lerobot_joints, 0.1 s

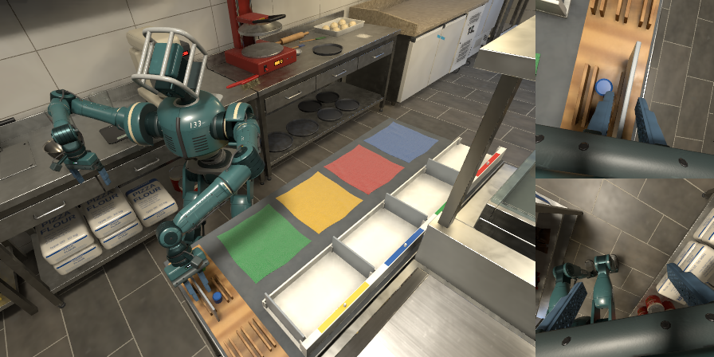R joints -6 111 22 129 -64 88 -137, 312 -323 183, 0 0 -100, 0 -100 0, 110. L joints 102 20 -116 65 -96 77 96, 636 210 72, 27 32 -91, 76 -65 0, 30. Torso joints 352. Base. Camera 1018 555 876, -73 -20 -65, -18 98 -9
{"right_j1.pos": -6.3, "right_j2.pos": 111.0, "right_j3.pos": 21.9, "right_j4.pos": 128.6, "right_j5.pos": -64.4, "right_j6.pos": 88.3, "right_j7.pos": -136.6, "right_grip.pos": 100, "left_j1.pos": 101.9, "left_j2.pos": 19.8, "left_j3.pos": -116.1, "left_j4.pos": 65.0, "left_j5.pos": -95.6, "left_j6.pos": 76.6, "left_j7.pos": 96.1, "left_grip.pos": 28, "t1.pos": 351.6, "forward.pos": 0.0, "left.pos": 0.0, "turn_left.pos": 0.0}

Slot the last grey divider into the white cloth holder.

{"right_j1.pos": -6.2, "right_j2.pos": 111.0, "right_j3.pos": 21.9, "right_j4.pos": 128.6, "right_j5.pos": -64.4, "right_j6.pos": 88.3, "right_j7.pos": -136.6, "right_grip.pos": 100, "left_j1.pos": 100.5, "left_j2.pos": 19.6, "left_j3.pos": -116.5, "left_j4.pos": 64.6, "left_j5.pos": -96.3, "left_j6.pos": 75.3, "left_j7.pos": 96.5, "left_grip.pos": 28, "t1.pos": 351.6, "forward.pos": -0.1, "left.pos": 0.1, "turn_left.pos": 0.0}
